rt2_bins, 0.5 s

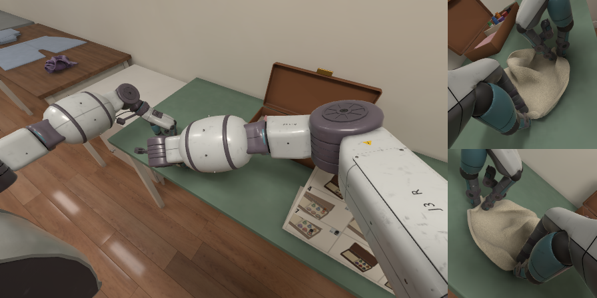R 563 348 22, 5 0 -100, 100 4 5, 0, tips 21 43 154, 25 65 155, 9 56 79. L 641 484 22, 2 -5 -100, -36 93 -5, 0, tips 21 -43 154, 25 -65 155, 9 -55 79. Base. Head 22 49. Camera 181 29 651, 61 25 -76, 38 -93 0

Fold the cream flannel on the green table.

0 133 110 170 128 128 128 255 128 128 128 128 128 128 128 128 128 128 117 170 128 128 160 254 128 128 128 128 128 128 128 128 128 128 128 128 128 128
